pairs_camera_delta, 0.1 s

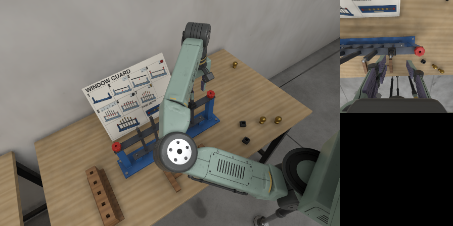R 107 -92 802, 10 59 80, 86 -45 23, 51. Base. Camera 874, -9 -60 -80

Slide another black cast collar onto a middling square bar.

position x=+50 y=+3 z=+5 rotation rx=-0.2 ry=+3.3 rz=+4.4 | base forward=+0 left=+0 turn_left=+0.0
